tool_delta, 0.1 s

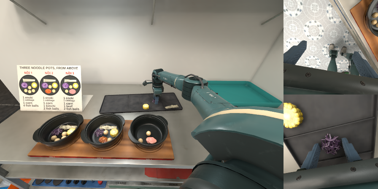R 102 504 652, -1 100 2, -7 -2 100, 53. L -499 284 128, 0 100 0, 79 0 62, 110. Base. Head -38 35. Camera 526, 0 57 82, 100 0 0

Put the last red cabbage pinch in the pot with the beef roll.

R500500503500500500500 L500500500
